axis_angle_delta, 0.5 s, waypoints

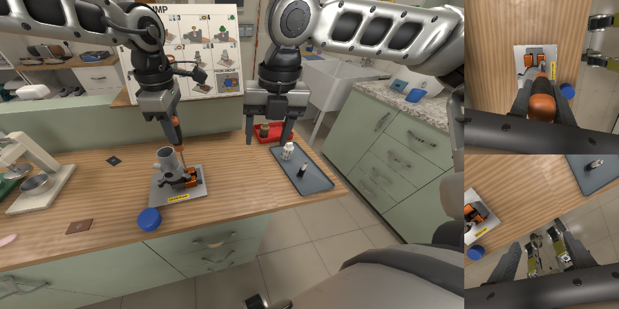R 353 -196 252, 0 0 -100, -41 -91 0, 66. L 467 -2 238, 2 -2 -100, -95 32 -2, 29. Base. Head -20 44. Camera 117 -28 473, 68 -25 -69, -34 -94 0

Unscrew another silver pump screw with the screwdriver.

right position: 0.0 0.0 0.0
left position: 0.0 0.0 1.0; rotation: 0.15 0.35 -0.93 0.2; gripper: 0.0
base: 0.0 0.0 0.0
head: 0.1 0.0
